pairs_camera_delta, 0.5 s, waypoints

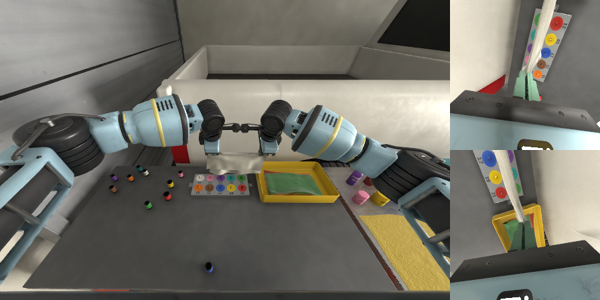R 147 10 607, 0 51 86, 0 -86 51, 2. L -44 8 606, 0 50 87, 0 87 -50, 3. Base. Head 0 40. Camera 635, 0 -77 -64

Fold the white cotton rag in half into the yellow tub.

R: position x=+1 y=+0 z=+0 grip=+2 | L: position x=+1 y=+0 z=+0 rotation rx=+0.0 ry=-0.1 rz=+0.1 grip=+2 | base forward=+2 left=-38 turn_left=+0.0 | head pan=-0.1 tilt=+0.0
